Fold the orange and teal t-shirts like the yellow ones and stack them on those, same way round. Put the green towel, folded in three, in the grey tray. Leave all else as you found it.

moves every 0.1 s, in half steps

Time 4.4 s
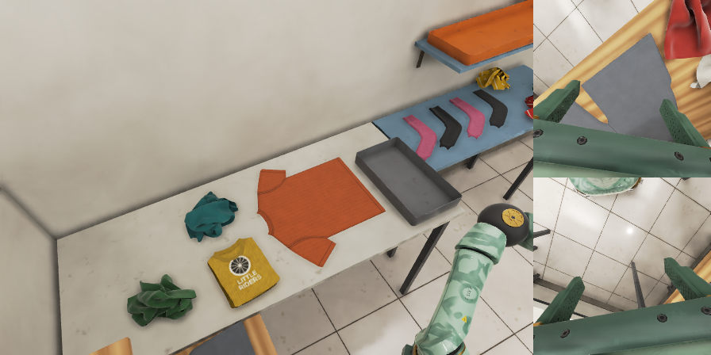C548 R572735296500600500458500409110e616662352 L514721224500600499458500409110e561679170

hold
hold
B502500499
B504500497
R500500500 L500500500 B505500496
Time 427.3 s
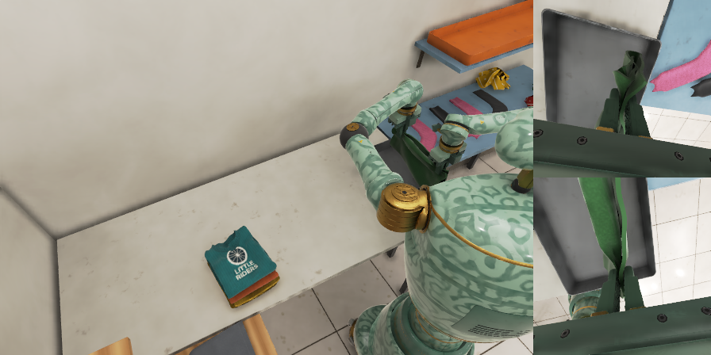C548 R641741458509599505589490544008e706674442 L619741508510599505590489543009e559693458

R496542495 L494542495
R494540495501502498500 L493540496501502498500
R490540495 L493538496503502497500
R485538492503500497500 L486536494503500495500
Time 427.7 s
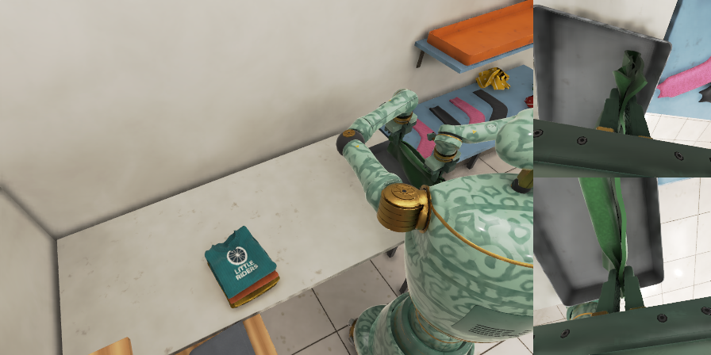C548 R640750457511599505589488543008e704679443 L617750507512599506590487543009e556699456

R483536491503500495500 L481538491503500495500
R478534490502500493500 L480536489502500493500
R478536490502500493500 L478534488502500493500
R478534488505500494500 L478534488503500495500
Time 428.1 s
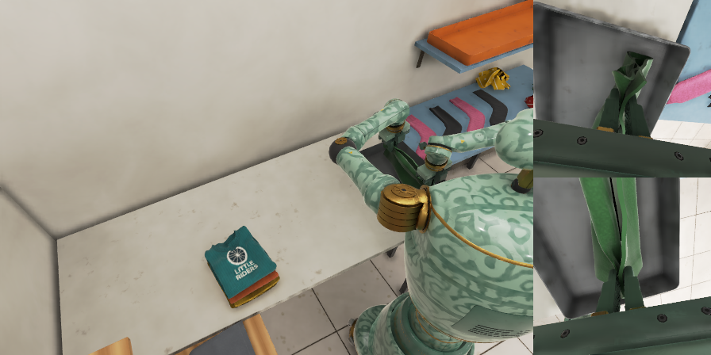C548 R635758455515599507589483543008e696684444 L613758505516598507589483543009e550705453

R478534488505500494500 L478534488503502495500
R478534488503500495500 L478534488505502494500
R478534490503500495500 L478534490504500493500
R482534489503500495500 L481534491502500493500
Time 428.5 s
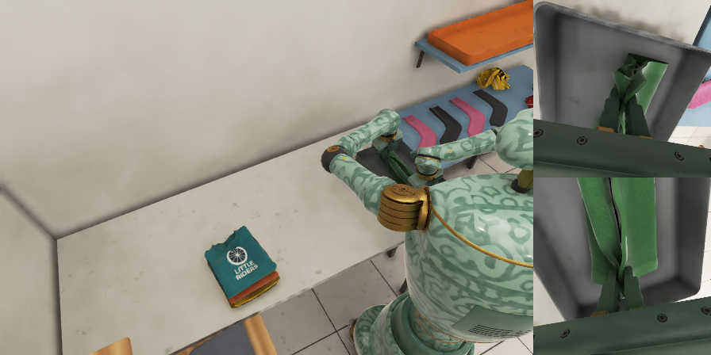C548 R630766453519598509588479543008e688688443 L608766503520598510588478542009e544710449

R485532492503502495500 L483534492502500493500
R488530493503500495500 L488530493503500495500
R490524495 L490524495503500497500
R494516495501500498500 L494516495
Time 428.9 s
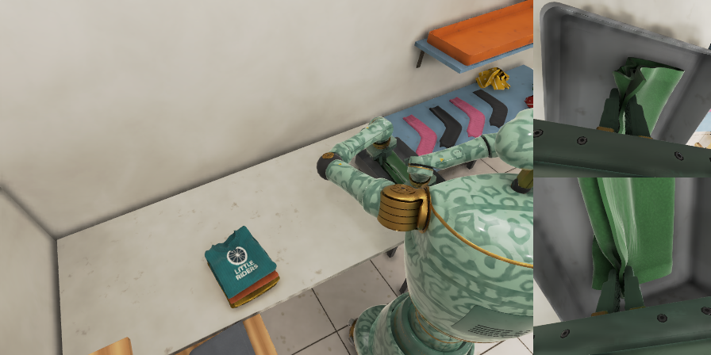C548 R627772452522597510587475543008e683692443 L605772501523597511587475542009e540714446

R497512497 L497510497501500498500
hold
hold
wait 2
L500500500
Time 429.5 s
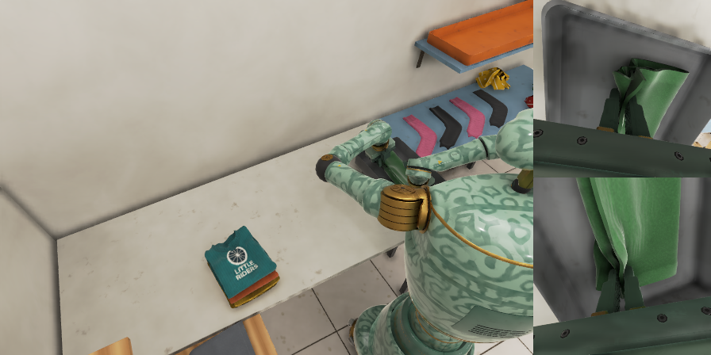C548 R627774451523597511587475542008e682693442 L604774501524596511587474542009e540715445

L500500500500500500507
R498500499501500502500 L498500499499500502500
R497500497499500502507 L498498499499500502510
R495500497499500502500 L495498497499500504504
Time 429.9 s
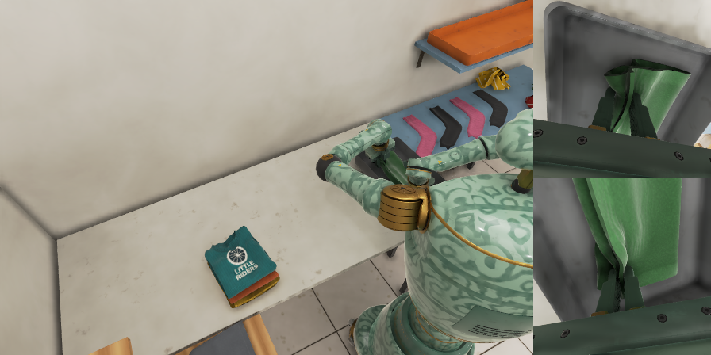C548 R627774451522597510587476542015e682693442 L604774501523597511587475542021e540714445

R493500498497500505508 L493500496497500505500
R493500496498500507500 L493500496497500505508
R493500496497500505504 L492500494497500505511
R492500494497500505500 L492500494498500507500
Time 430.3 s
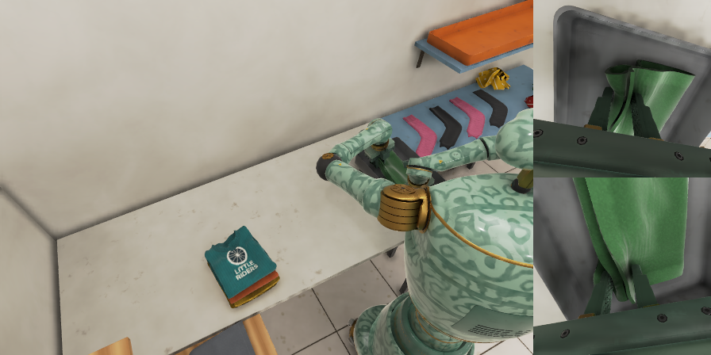C548 R625774450518598509588480543027e683694442 L602774500519598509588479542026e540714445

R490500495498500507503 L490498495498500507503
R490500495497500509500 L490498495496500507500
R490500495496500507500 L490500495496500507500
R489502493496500507500 L490500495496500507500
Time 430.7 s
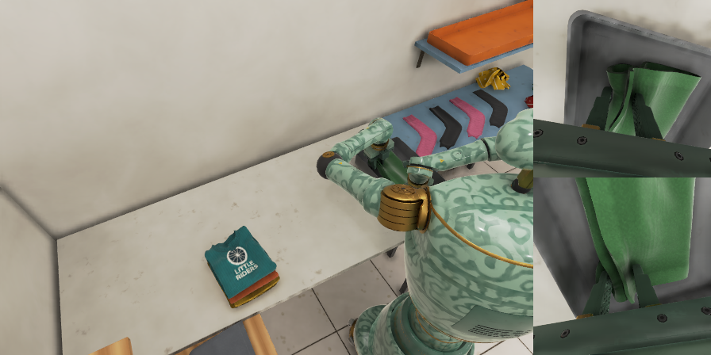C548 R623774449513599506589485543030e684696442 L600774499514599507589485543029e540713446

R488502493497500509500 L488500493497500509500
R488500493497500509500 L488500493497500509500
R490498495496500507503 L490498495496500507503
R493494496498500507500 L493492496498500507500
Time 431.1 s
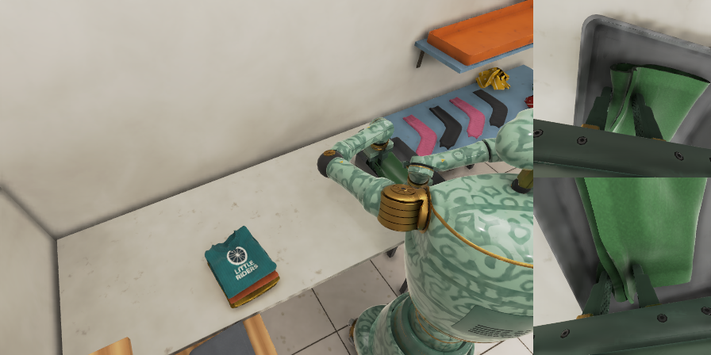C548 R620774448507600503590492544033e686698442 L598774498508600504590491543032e541711447

R495486497497500505500 L497486497497500505500
R497474497497500505497 L499476496497500505500
R498464499499500504500 L499466498
R499460498 L499460498499500502500
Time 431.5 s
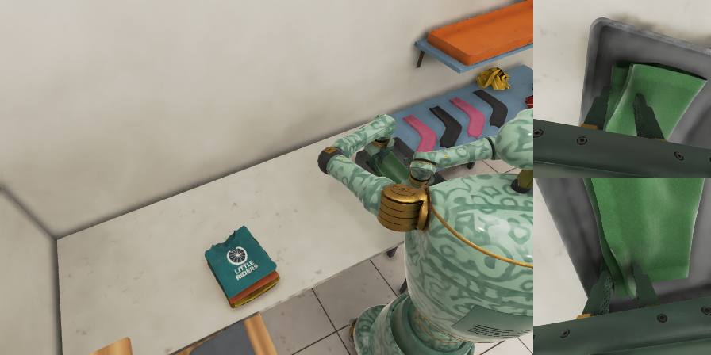C548 R620769448503600502590496544030e688696443 L597769498504600503590495543032e541709448

R499458498499500502500 L499458498499500502500
R502456499 L500456500499500502500
R502452499499500502500 L502454499499500502500
R502456501499500502503 L504456499
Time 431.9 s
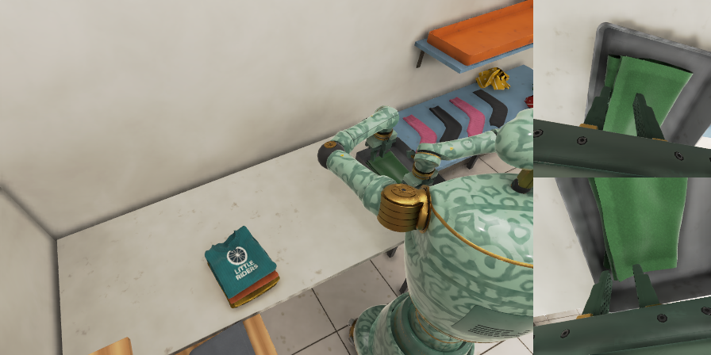C548 R620760448502600501590498544030e690690443 L597760498503600502590497544032e541703450

R502464499 L502462499
R502474499 L502474499
R502484499 L500484500
R500492500 L502492499
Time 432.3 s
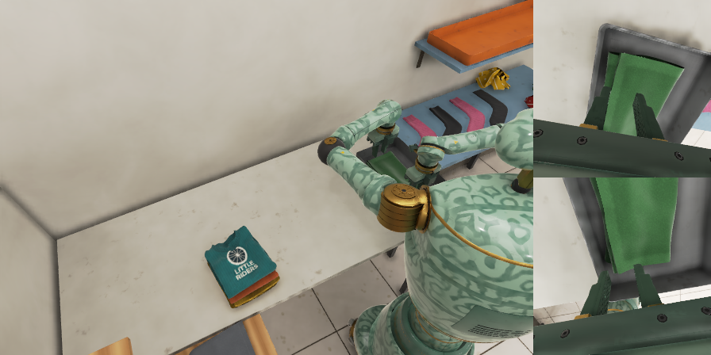C548 R620754448501600501590499544033e691686444 L598754498502600502590497544032e541700451

Re500506500
hold
hold
R504500501 L504500501499500502500
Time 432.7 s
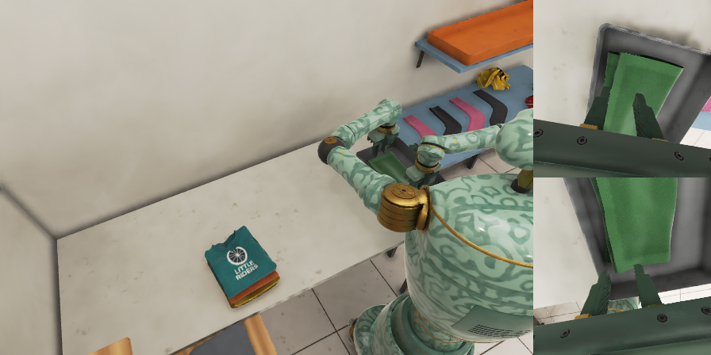C548 R620754448501600501590499544033e691687444 L598754498502600501590497544032e541700451

R509500503499502502506 L510500505499502502506
R517500508499504504500 L519500509499502504500
R524502510497506505507 L529502512497502505507
R529506512495506506500 L538504516496504507500
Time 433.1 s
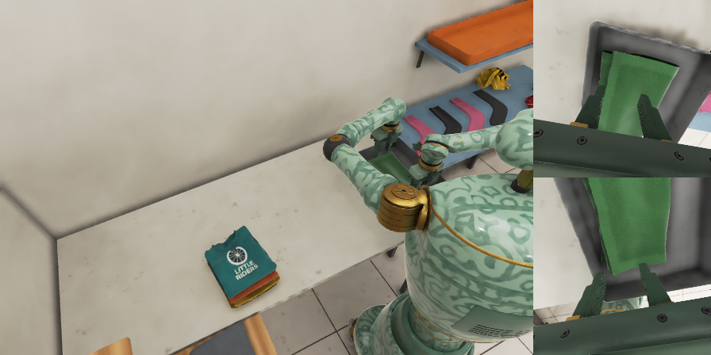C548 R623754450499600500591501541046e696688444 L602754500499600500591501542045e547700453

R531510514496508507507 L541508517497504509507
R531512514497508509500 L541510517497504509500
R529514512496508507507 L538512516497504509507
R526516511496508507500 L536514514496504507500
